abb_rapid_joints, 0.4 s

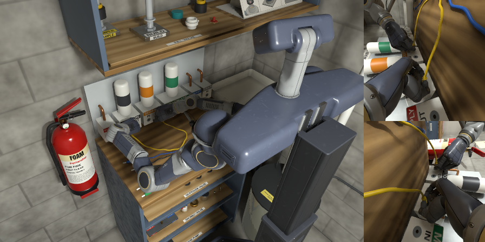R joints 3 46 -47 48 57 -30 -91, 685 36 70, 73 -2 -68, 2 100 0, 2, tips 18 34 105, 18 58 107, 6 45 62, -10 43 56, -22 42 51. L joints 32 44 -39 49 78 -55 -130, 682 219 72, 73 -1 -68, 2 100 0, 3, tips 18 -33 107, 18 -57 108, 6 -46 62, -10 -44 56, -22 -42 51. Torso joints 717. Base. Camera -330 622 1040, 62 -45 -65, -58 -82 1
T_ROB_R: MoveAbsJ [2.6,45.7,-46.6,47.6,56.6,-29.7,-91.0], vmax, fine, tool0;
T_ROB_R: g_MoveTo 2.4;
T_ROB_R: Set_thumb [18.3,34.3,105.5];
T_ROB_R: Set_index [18.5,58.3,107.2];
T_ROB_R: Set_middle [6.4,45.1,62.2];
T_ROB_R: Set_ring [-10.1,43.4,55.6];
T_ROB_R: Set_little [-22.2,42.0,50.6];
T_ROB_L: MoveAbsJ [31.9,43.9,-39.3,48.6,78.2,-55.0,-130.4], vmax, fine, tool0;
T_ROB_L: g_MoveTo 2.8;
T_ROB_L: Set_thumb [17.7,-33.5,106.7];
T_ROB_L: Set_index [18.4,-57.0,108.0];
T_ROB_L: Set_middle [6.5,-45.6,62.5];
T_ROB_L: Set_ring [-10.2,-43.7,55.9];
T_ROB_L: Set_little [-21.8,-42.0,50.7];
Set_torso [717.4];
Set_base [0.0,0.0,0.0];

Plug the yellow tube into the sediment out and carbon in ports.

T_ROB_R: MoveAbsJ [3.0,45.4,-46.6,48.0,56.2,-29.8,-90.7], vmax, fine, tool0;
T_ROB_R: g_MoveTo 0.0;
T_ROB_R: Set_thumb [18.3,35.8,104.5];
T_ROB_R: Set_index [18.9,56.8,106.2];
T_ROB_R: Set_middle [6.5,45.1,62.1];
T_ROB_R: Set_ring [-10.2,43.9,55.0];
T_ROB_R: Set_little [-21.7,41.8,50.4];
T_ROB_L: MoveAbsJ [32.1,43.7,-39.4,49.1,78.0,-55.0,-130.0], vmax, fine, tool0;
T_ROB_L: g_MoveTo 0.0;
T_ROB_L: Set_thumb [17.7,-35.5,105.6];
T_ROB_L: Set_index [19.1,-54.8,107.1];
T_ROB_L: Set_middle [6.5,-45.5,62.6];
T_ROB_L: Set_ring [-10.3,-43.7,55.8];
T_ROB_L: Set_little [-21.3,-42.0,50.8];
Set_base [0.1,0.0,0.0];
